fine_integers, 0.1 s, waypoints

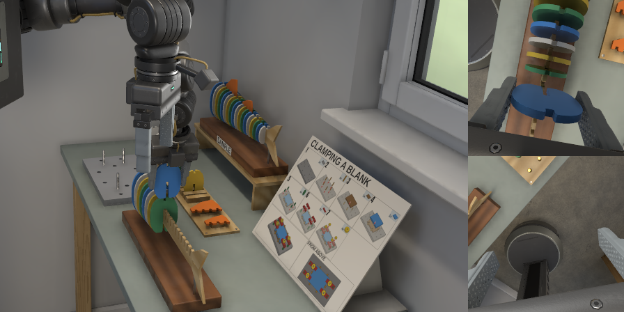R 581 -252 442, 0 0 -100, 0 -100 0, 110. L 487 160 202, -15 23 -96, 84 55 0, 64. Base. Camera 870 -1209 835, -16 92 -37, 98 19 7
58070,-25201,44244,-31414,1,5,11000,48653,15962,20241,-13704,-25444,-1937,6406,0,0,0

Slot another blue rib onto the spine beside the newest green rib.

58041,-25184,44256,-31415,2,2,11000,48768,16005,18818,-13678,-25478,-1985,5764,-20,3,1
